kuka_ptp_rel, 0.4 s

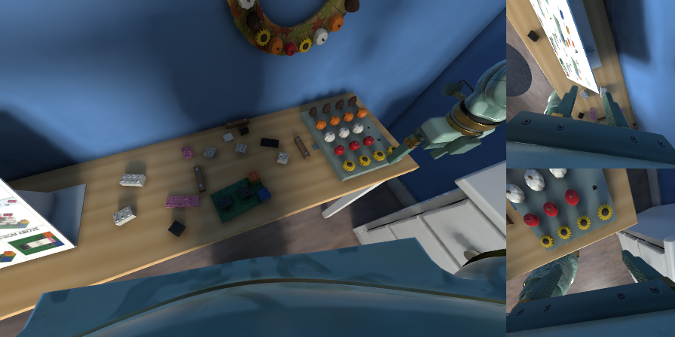R joints 22 103 -29 124 114 -81 52, 354 -445 140, 0 0 -100, 0 -100 0, 110. L joints 148 85 -115 101 153 -141 137, 403 501 316, 1 -1 -100, 92 -40 1, 47. Torso joints 255. Base. Camera 165 -8 530, 47 -6 -88, -13 -99 0

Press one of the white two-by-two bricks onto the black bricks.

L: PTP_REL {A1 0.69, A2 -3.24, A3 3.17, A4 -23.23, A5 2.24, A6 -11.27, A7 -5.75}
